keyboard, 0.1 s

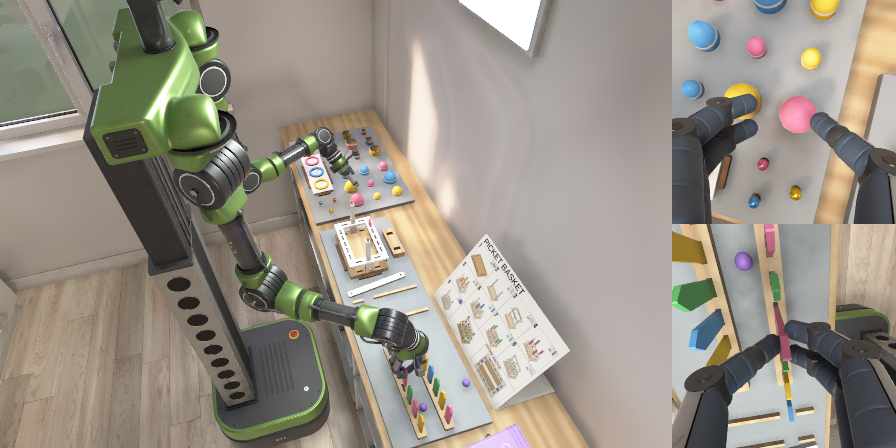R 115 1166 568, -10 99 -7, -96 -11 -26, 1, tips 0 -10 145, 12 9 147, -12 8 147. L -7 1166 1394, 39 87 29, 40 13 -91, 43, tips 0 31 145, 12 -30 146, -12 -29 146. Base. Camera 2070, -5 71 70, 100 7 0

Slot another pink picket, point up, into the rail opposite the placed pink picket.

R> d2 r22 w7 l6 x1
